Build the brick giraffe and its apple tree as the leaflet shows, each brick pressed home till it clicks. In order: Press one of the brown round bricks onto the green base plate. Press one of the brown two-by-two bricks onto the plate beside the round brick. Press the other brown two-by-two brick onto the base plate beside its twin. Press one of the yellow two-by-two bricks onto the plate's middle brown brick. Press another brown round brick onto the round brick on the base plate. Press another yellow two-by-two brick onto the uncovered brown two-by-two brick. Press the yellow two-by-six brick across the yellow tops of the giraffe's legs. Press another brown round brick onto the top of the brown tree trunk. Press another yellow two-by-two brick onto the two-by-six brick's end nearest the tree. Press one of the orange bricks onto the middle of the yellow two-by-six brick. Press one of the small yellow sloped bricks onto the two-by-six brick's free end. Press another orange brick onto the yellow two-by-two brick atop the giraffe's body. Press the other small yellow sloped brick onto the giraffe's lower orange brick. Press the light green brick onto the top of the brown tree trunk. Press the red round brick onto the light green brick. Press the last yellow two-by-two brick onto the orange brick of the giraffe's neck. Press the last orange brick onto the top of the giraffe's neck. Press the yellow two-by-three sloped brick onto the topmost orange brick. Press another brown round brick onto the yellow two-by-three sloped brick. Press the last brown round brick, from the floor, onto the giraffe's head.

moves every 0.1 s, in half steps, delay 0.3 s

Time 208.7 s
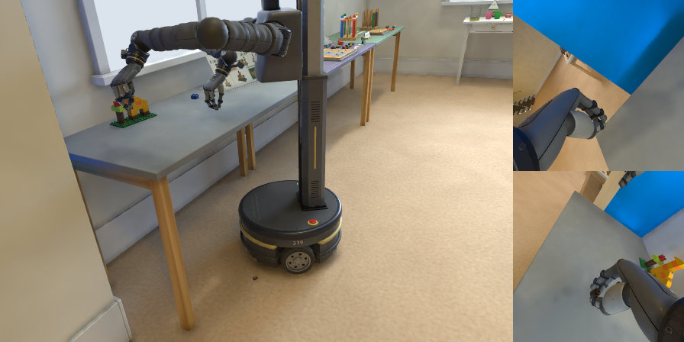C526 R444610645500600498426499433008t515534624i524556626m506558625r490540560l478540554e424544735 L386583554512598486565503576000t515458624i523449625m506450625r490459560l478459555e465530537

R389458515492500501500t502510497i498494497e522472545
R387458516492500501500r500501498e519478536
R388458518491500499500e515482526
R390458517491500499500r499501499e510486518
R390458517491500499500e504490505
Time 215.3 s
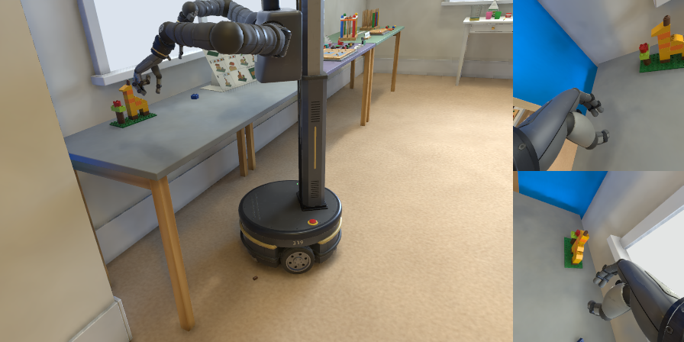C526 R398567698500600500406500466034t515522624i524572626m507571625r490540566l479539560e458521780 L396579588500600500600500508034t515478625i524428625m506429625r490460566l479461559e477531530

B449498549
R506496498 B443497556
L504498501 B440497559
B441497556
B446497552
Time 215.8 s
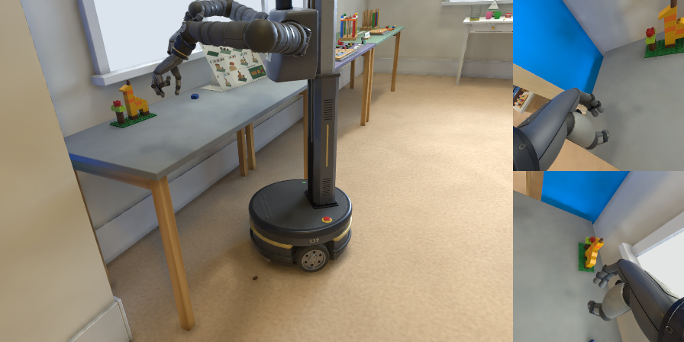C526 R413567684500600500411500454034t515522624i524572626m507571625r490540566l479539560e462521771 L426579574500600500598500521034t515478625i524428625m506429625r490460566l479461559e520531527

B454498545
B465499533
L492504501 B478499520
R492504503 B491499509
L492504501 B499500506
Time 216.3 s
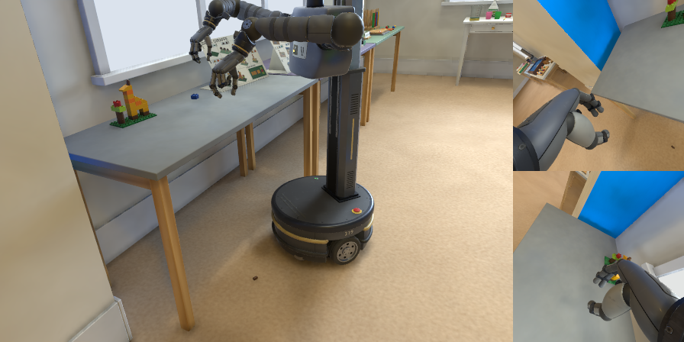C526 R440566666499600500422499438034t515522624i524572626m507571625r490540566l479539560e470521762 L475579561499600500592501540034t515478625i524428625m506429625r490460566l479461559e571532533

B501500512
B501500523
L506498498 B500500532
B500500540
R501500497 B500500547
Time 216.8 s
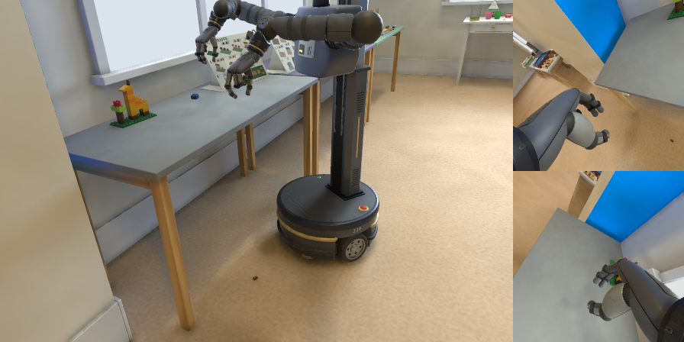C526 R442567662500600500425500434034t515522624i524572626m507571625r490540566l479539560e468522758 L482579558500600500590500544034t515478625i524428625m506429625r490460566l479461559e580531534

B500500554
L501500497 B500500560
B500500566
R502498499 B500500571
B500500575
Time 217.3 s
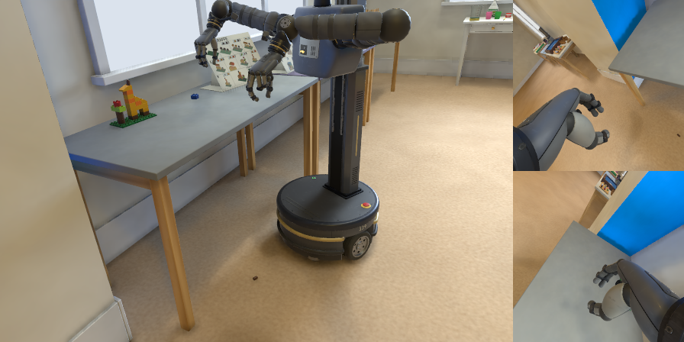C526 R447567639500600500437500422034t515522624i524572626m507571625r490540566l479539560e454521736 L504579544500600500581500559034t515478625i524428625m506429625r490460566l479461559e606532537

B500500578
R502500499 B500500580
B500500581
B500500582
B500500581
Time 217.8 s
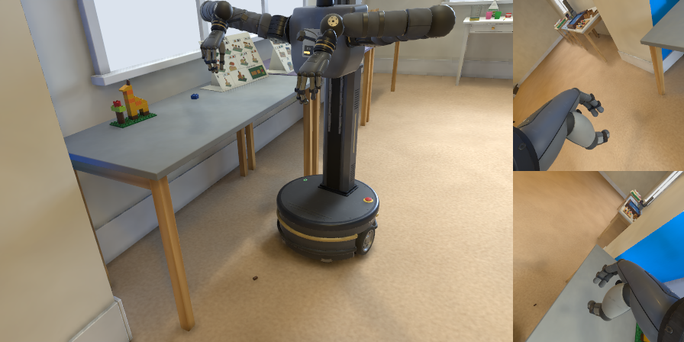C526 R462567604500600500462500408034t515522624i524572626m507571625r490540566l479539560e441521699 L543579529500600500561500579034t515478625i524428625m506429625r490460566l479461559e644532551

L501500502 B500500579
B500500576
B500500573
B500500569
B500500563
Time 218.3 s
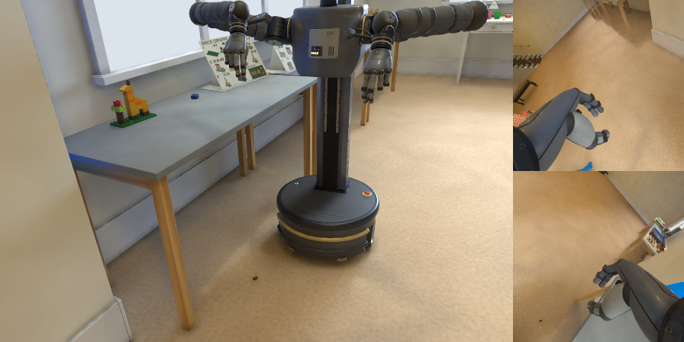C526 R488567573500600500491500400034t515522624i524572626m507571625r490540566l479539560e440521657 L589579526500600500534500594034t515478625i524428625m506429625r490460566l479461559e677532577

B500500556
R498500501 B500500550
B500500543
R498500501 L497500499 B500500535
B500500526
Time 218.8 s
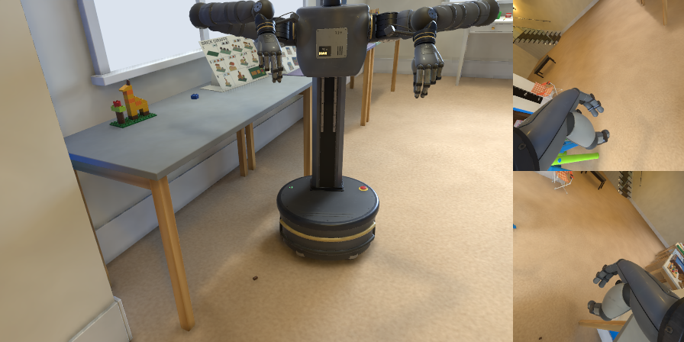C526 R515567555500600500515500401034t515522624i524572626m507571625r490540566l479539560e447521626 L624579533500600500511500599034t515478625i524428625m506429625r490460566l479461559e697532603

R496500501 B500500517
L496498499 B500500509
hold
hold
hold
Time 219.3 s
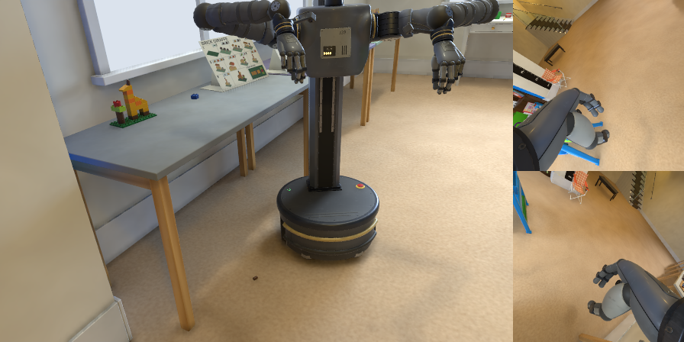C526 R528567549500600500526500403034t515522624i524572626m507571625r490540566l479539560e452522615 L638579539500600500500500600034t515478625i524428625m506429625r490460566l479461559e702532614

hold
hold
B504500500
B510500500
B516500500
B522500500
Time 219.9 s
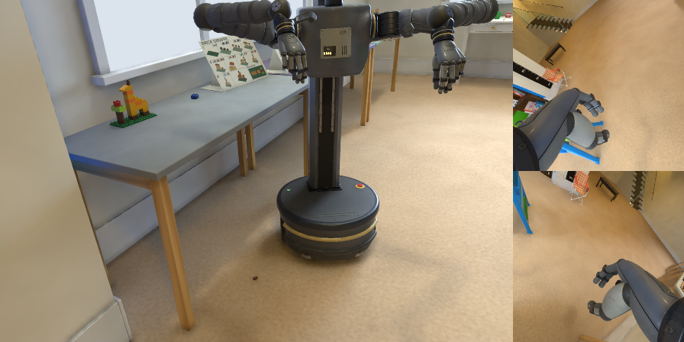C526 R528567549500600500526500403034t515522624i524572626m507571625r490540566l479539560e452522615 L638579539500600500500500600034t515478625i524428625m506429625r490460566l479461559e702531613

B528500501
B534500501
B540500500
B545500500
B550500500
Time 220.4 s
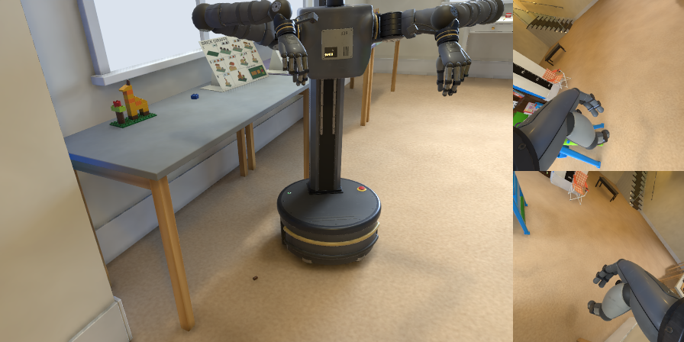C526 R528567538500600500526500403034t515522624i524572626m507571625r490540566l479539560e452522602 L638579528500600500500500600034t515478625i524428625m506429625r490460566l479461559e702531600

B554500500
B558500500
B562500500
B566500500
B568500500
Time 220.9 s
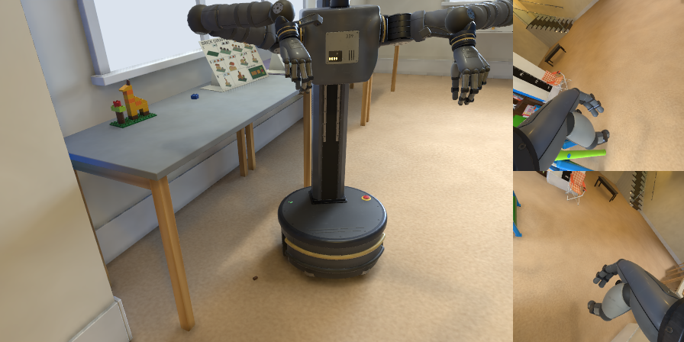C526 R528567508500600500526500403034t515522624i524572626m507571625r490540566l479539560e452522574 L638579497500600500500500600034t515478625i524428625m506429625r490460566l479461559e702531572

B570500500
B571500500
B572500500
B573500500
B573500500
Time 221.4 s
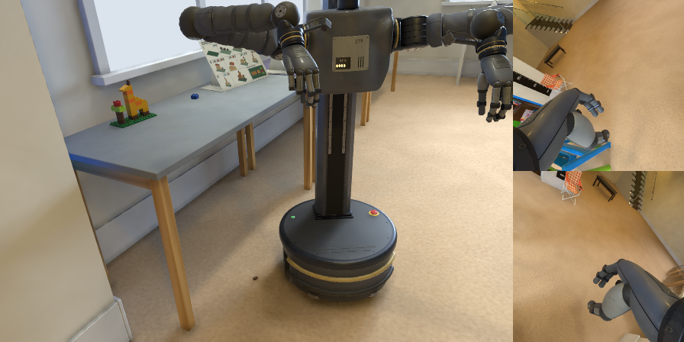C526 R528567474500600500526500403034t515522624i524572626m507571625r490540566l479539560e451522536 L638579464500600500500500600034t515478625i524428625m506429625r490460566l479461559e702531535

B572500500
B570500500
B569500500
B567500500
B563500500
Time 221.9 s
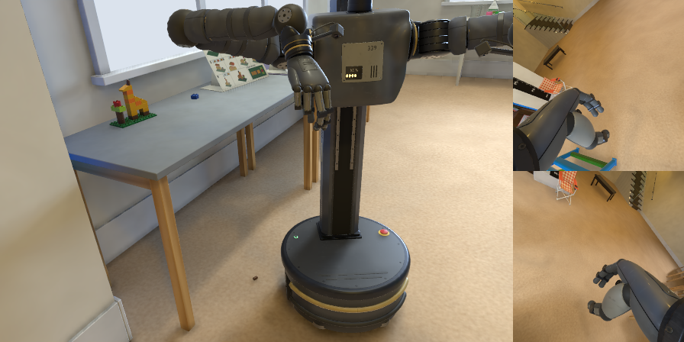C526 R528567434500600500526500403034t515522624i524572626m507571625r490540566l479539560e451522497 L638579424500600500500500600034t515478625i524428625m506429625r490460566l479461559e702531495

B560500500
B556500500
B552500500
B547500500
B542500500
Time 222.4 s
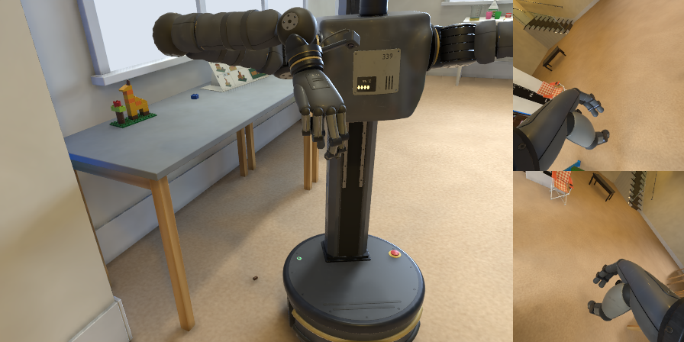C526 R528567399500600500526500403034t515522624i524572626m507571625r490540566l479539560e451522462 L638579389500600500500500600034t515478625i524428625m506429625r490460566l479461559e702531461

B537500500
B531500500
B525500500
B519500500
B513500500
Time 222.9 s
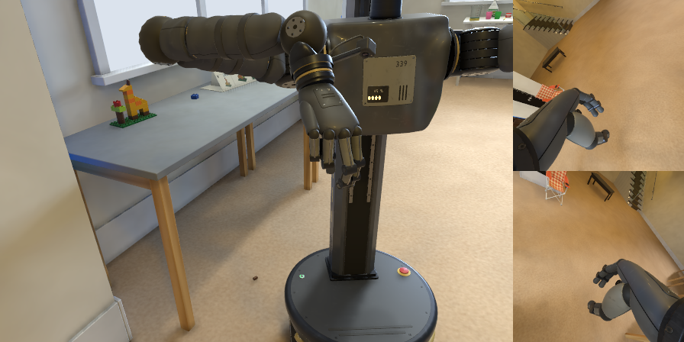C526 R527567376500600500526500403034t515522624i524572626m507571625r490540566l479539560e451522440 L638579365500600500500500600034t515478625i524428625m506429625r490460566l479461559e702531439

B506500500
B502500498
B500500494
B500500489
B500500483
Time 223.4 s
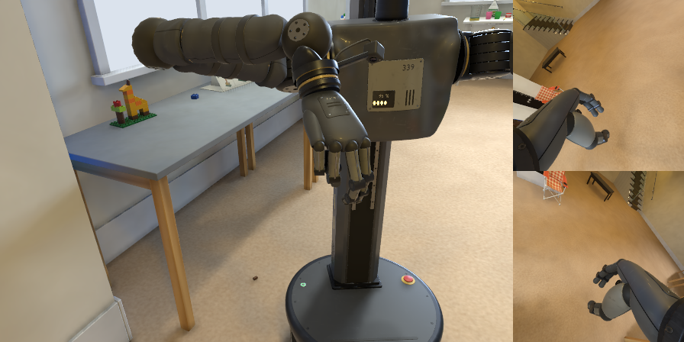C526 R527567368500600500526500403034t515522624i524572626m507571625r490540566l479539560e451522434 L638579358500600500500500600034t515478625i524428625m506429625r490460566l479461559e702531433

B500500477
R498500501 B500500471
L498500501 B500500466
B500500461
R498500501 L497500499 B500500456
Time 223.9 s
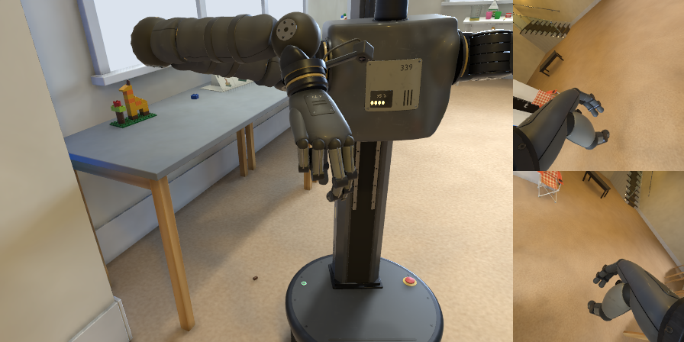C526 R520567371500600500520500402034t515522624i524572626m507571625r490540566l479539560e447522443 L630579354500600500506500600034t515478625i524428625m506429625r490460566l479461559e697531424

B500500452
B500500447
B500500443
B500500438
B500500435
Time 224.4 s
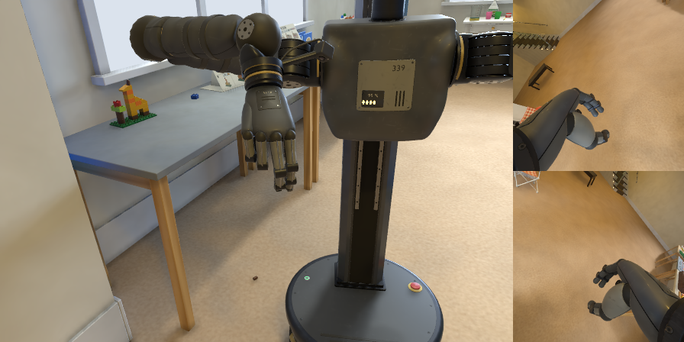C526 R501567382500600500504500400034t515522624i524572626m507571625r490540566l479539560e441522466 L606579347500600500522500598034t515478625i524428625m506429625r490460566l479461559e683531404

B500500431
R499500503 L498498501 B500500428
B500500425
B500500423
B500500420
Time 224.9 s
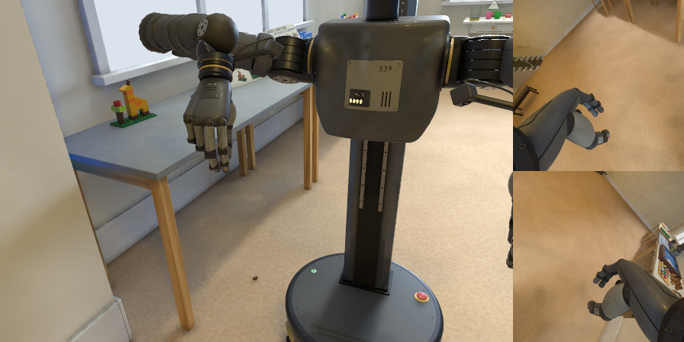C526 R476567404500600500480500402034t515522624i524572626m507571625r490540566l479539560e438522501 L570579344500600500545500589034t515478625i524428625m506429625r490460566l479461559e657531380

B500500418
L501500502 B499500417
B499500416
B500500414
B501500413
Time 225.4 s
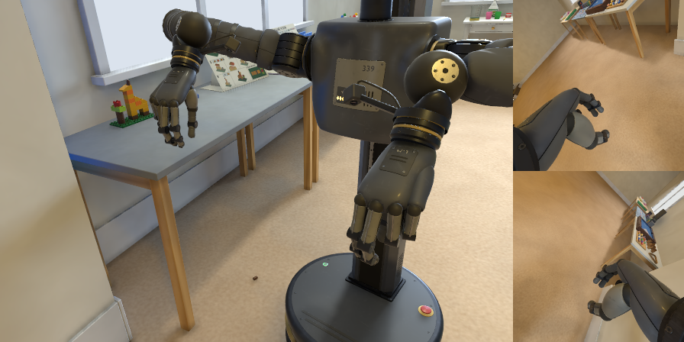C526 R454567437500600500451500413034t515522624i524572626m507571625r490540566l479539560e447522542 L525579353500600500570500572034t515478625i524428625m506429625r490460566l479461559e620531360

B500500414
B500500415
B500500415
B500500416
B500500418
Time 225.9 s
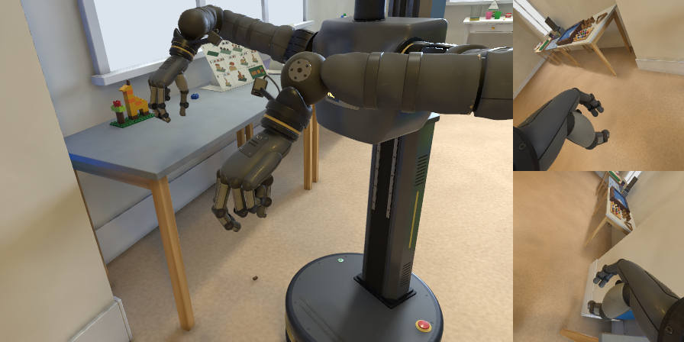C526 R443567479500600500426500433034t515522624i524572626m507571625r490540566l479539560e470522581 L483579376500600500589500546034t515478625i524428625m506429625r490460566l479461559e575531353

B500500420
B500500422
B500500424
B500500427
B500500430
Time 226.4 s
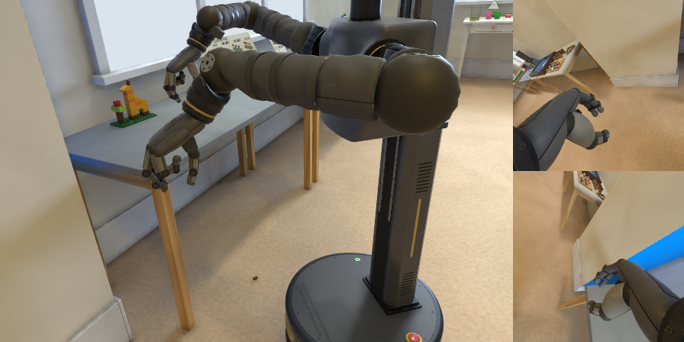C526 R445567521500600500409500459034t515522624i524572626m507571625r490540566l479539560e502522609 L452579411500600500599500516034t515478625i524428625m506429625r490460566l479461559e532531360

B500500434
B500500438
B500500442
B500500446
R499500498 L501500497 B500500451
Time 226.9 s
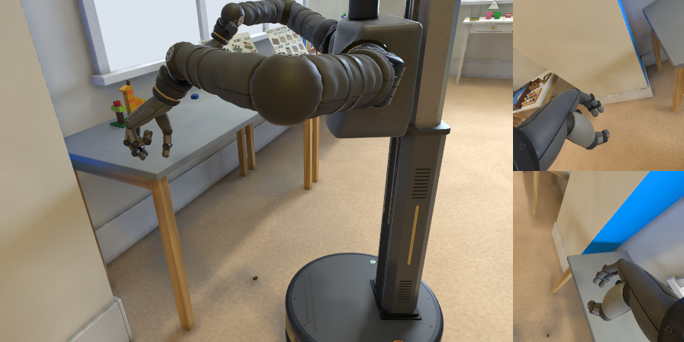C526 R457567555500600500401500485034t515522624i524572626m507571625r490540566l479539560e535522624 L435579446500600500599500489034t515478625i524428625m506429625r490460566l479461559e499531376

B500500456
B500500461
B500500466
B500500471
B500500476
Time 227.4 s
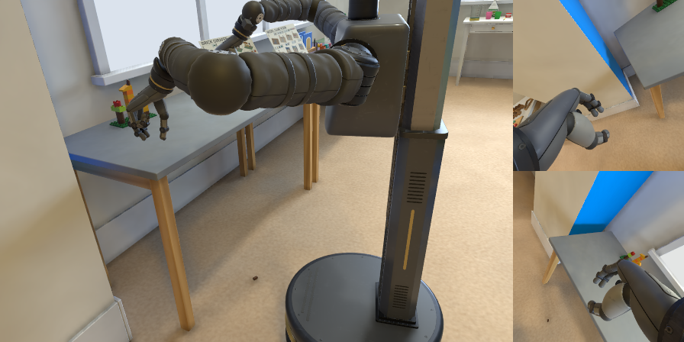C526 R471567576500600500400500504034t515522624i524572626m507571625r490540566l479539560e559522629 L429579474500600500596500471034t515478625i524428625m506429625r490460566l479461559e480531391

R499498498 L499500498 B500500482
L499500496 B500500488
B500500494
R499500498
hold
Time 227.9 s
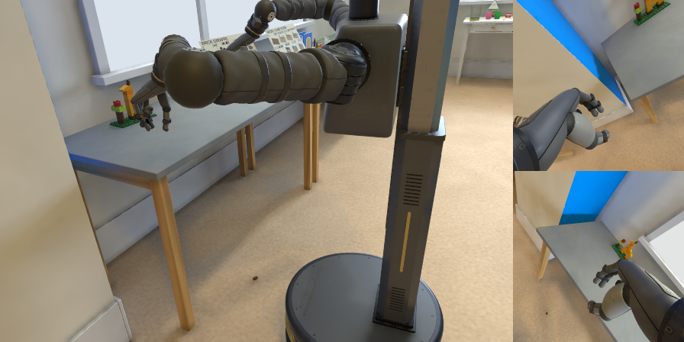C526 R479567585500600500401500513034t515522624i524572626m507571625r490540566l479539560e570522630 L427579487500600500592500462034t515478625i524428625m506429625r490460566l479461559e472531400

hold
hold
hold
R500504500 L500506500
R500512500e500512500 L500512500e500512500
R500520500e500522500 L500518500e500522500
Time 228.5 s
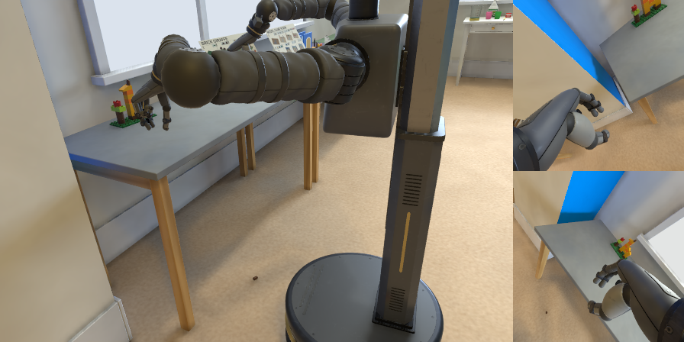C526 R480567586500600500401500514034t515522624i524572626m507571625r490540566l479539560e570522630 L427579488500600500592500461034t515478625i524428625m506429625r490460566l479461559e471532400

R500524500e500528500 L500524500e500528500
R500528500e500530500 L500530500e500530500
R500536500e500536500 L500536500e500536500
R500544500e500540500 L500542500e500540500
R500548500e500544500 L500548500e500544500
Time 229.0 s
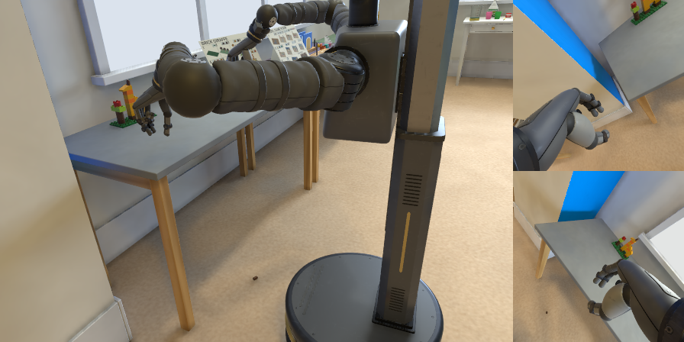C526 R480573585500600500401500514034t515522624i524572626m507571625r490540566l479539560e570527630 L427585488500600500592500461034t515478625i524428625m506429625r490460566l479461559e471537400

R500550500e501546502 L500550500e500546500
R500546500e500544500 L500546500e500544500
R500542500e500544500 L500542500e500542500
R502544499e500544500 L502544499e500544500
R500544500e500542500 L500542500e500542500
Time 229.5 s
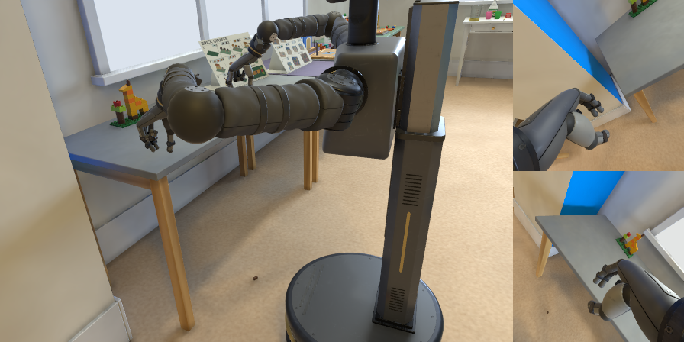C526 R480586585500600500401500514034t515522624i524572626m507571625r490540566l479539560e570539630 L427598488500600500592500461034t515478625i524428625m506429625r490460566l479461559e471549400

R500542500e500542500 L500542500e500542500
R500540500e500542500 L500542500e500542500
R502538499e500542500 L500540500e500542500
R500540500e500540500 L500540500e500540500
R500540500e500540500 L500540500e500540500
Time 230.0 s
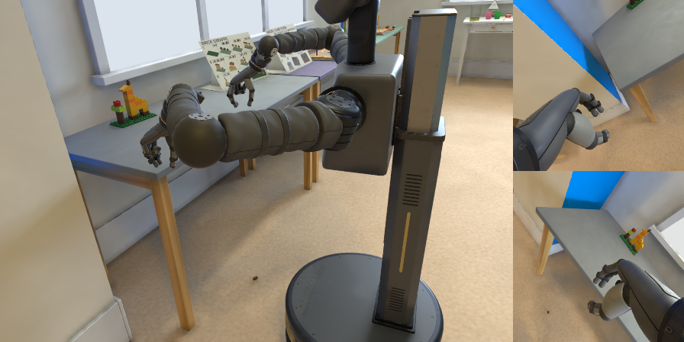C526 R480598585500600500401500514034t515522624i524572626m507571625r490540566l479539560e570551630 L427610488500600500592500461034t515478625i524428625m506429625r490460566l479461559e471561400

R500538500e500540500 L500538500e500540500
R500538500e500540500 L500536500e500540500
R500538500e500540500 L502538499e500540500
R500542500e500540500 L502542499e500540500
R500542500e500540500 L500542500e500540500
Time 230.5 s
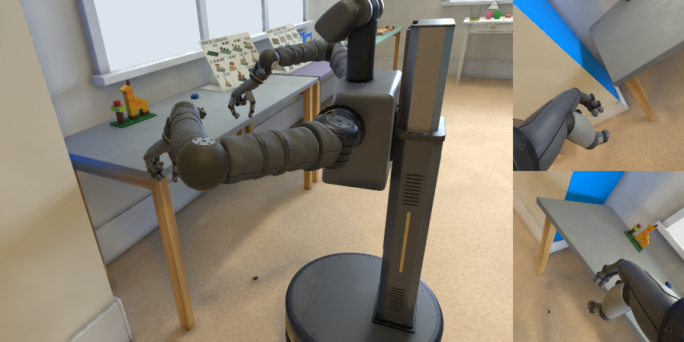C526 R480608585500600500401500514034t515522624i524572626m507571625r490540566l479539560e570562630 L427621488500600500592500461034t515478625i524428625m506429625r490460566l479461559e471572400

R500540500e500540500 L500540500e500540500
R500538500e500540500 L500538500e500540500
R502538499e500540500 L500538500e500540500
R502540499e500538500 L500538500e500540500
R500536500e500536500 L500536500e500536500
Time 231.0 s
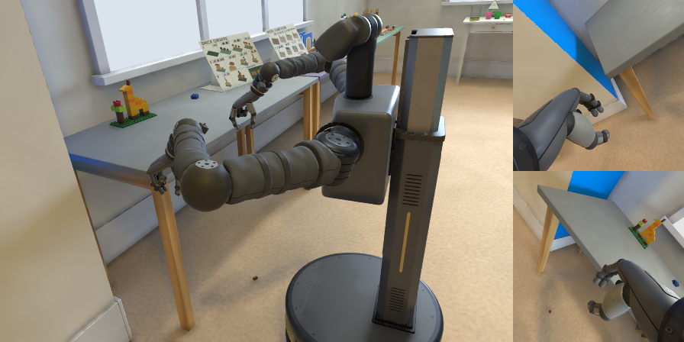C526 R480620586500600500401500514034t515522624i524572626m507571625r490540566l479539560e570573630 L427632488500600500592500461034t515478625i524428625m506429625r490460566l479461559e471583400

R500534500e500536500 L500536500e500536500
R500536500e500538500 L500536500e500536500
R500538500e500538500 L500538500e500538500
R500538500e500538500 L500538500e500538500
R500536500e500538500 L500536500e500538500
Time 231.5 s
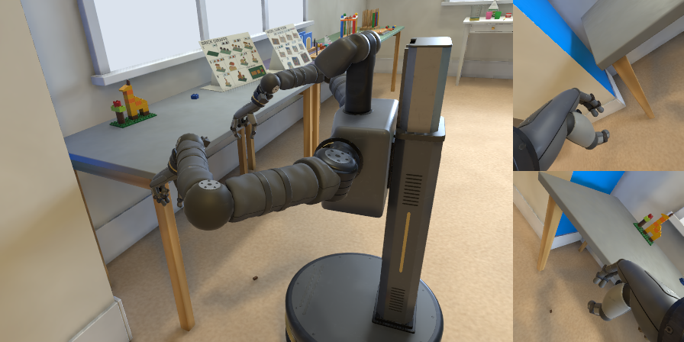C526 R480630585500600500401500514034t515522624i524572626m507571625r490540566l479539560e570584630 L427642488500600500592500461034t515478625i524428625m506429625r490460566l479461559e471593400

R500538500e500538500 L500538500e500538500
R500538500e500538500 L500538500e500538500
R500540500e500538500 L500538500e500538500
R500536500e500538500 L500536500e500538500
R500536500e500538500 L500536500e500538500
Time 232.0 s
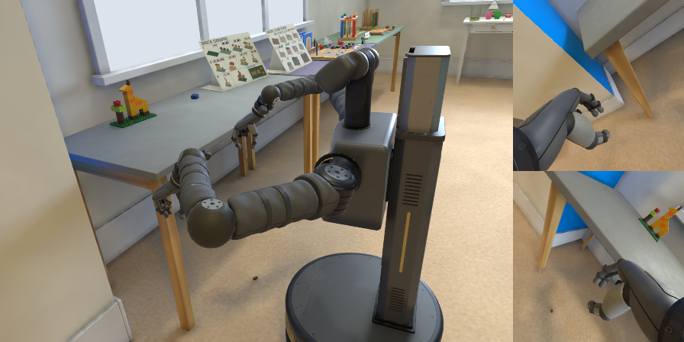C526 R480640586500600500401500514034t515522624i524572626m507571625r490540566l479539560e570594630 L427653488500600500592500461034t515478625i524428625m506429625r490460566l479461559e471604400

R500538500e500538500 L502540499e500538500
R500538500e500538500 L500538500e500538500
R500538500e500538500 L500538500e500538500
R500538500e500538500 L500536500e500538500
R500538500e500538500 L500538500e500538500
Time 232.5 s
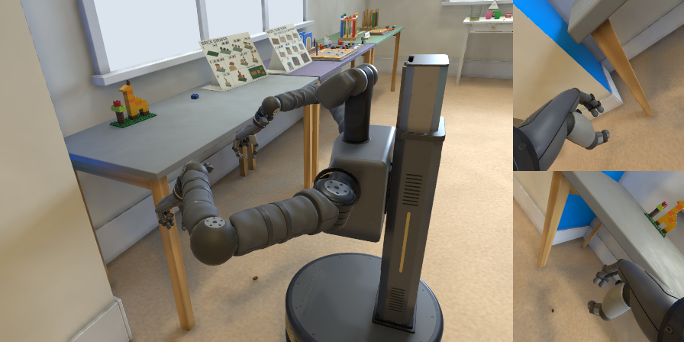C526 R480651585500600500401500514034t515522624i524572626m507571625r490540566l479539560e570604630 L427663488500600500592500461034t515478625i524428625m506429625r490460566l479461559e471614400

R502538499e500538500 L500538500e500538500
R502536499e500536500 L500536500e500536500
R500534500e500534500 L500534500e500534500
R500530500e500532500 L500530500e500534500
R500524500e501530497 L500524500e500530500
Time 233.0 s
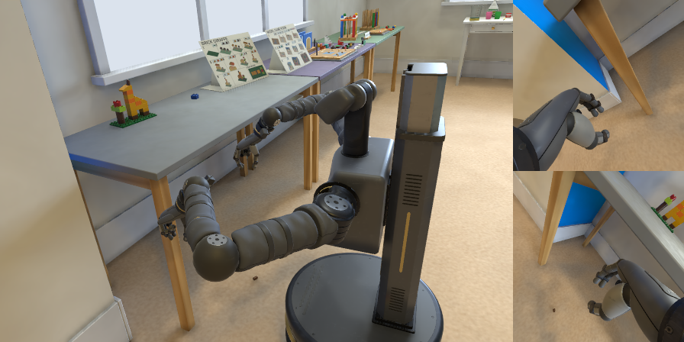C526 R480661585500600500401500514034t515522624i524572626m507571625r490540566l479539560e570615630 L427673488500600500592500461034t515478625i524428625m506429625r490460566l479461559e471625400

R500516500e501524497 L502516499e502522499
R500510500 L500510500e500516500
L500504500e500504500
hold
hold
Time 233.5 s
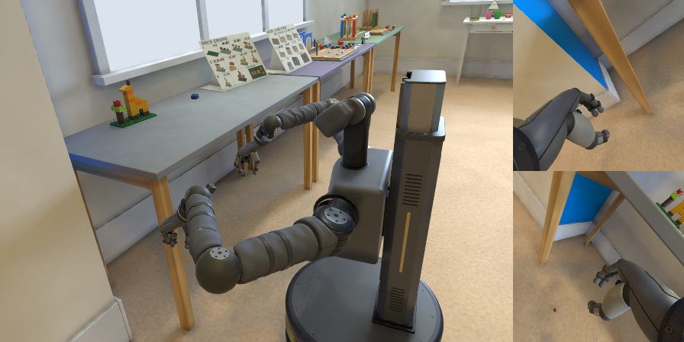C526 R480667585500600500401500514034t515522624i524572626m507571625r490540566l479539560e570622630 L427679488500600500592500461034t515478625i524428625m506429625r490460566l479461559e471632400

hold
R500504500 L500504500
R500514500e500512500 L500514500e500514500
R500526500e500526500 L500526500e500528500
R500536500e500538500 L500538500e500538500
R500544500e500544500 L500546500e500544500
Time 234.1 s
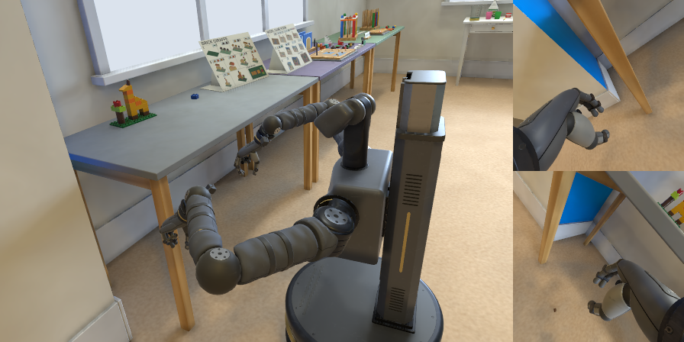C526 R480668585500600500401500514034t515522624i524572626m507571625r490540566l479539560e570623630 L427680488500600500592500461034t515478625i524428625m506429625r490460566l479461559e471632400

R500554500e501550502 L500554500e500548500
R500556500e501550502 L500556500e500550500
R500548500e500546500 L500548500e500548500
R500544500e500546500 L500544500e500546500
R500544500e500546500 L500542500e500544500
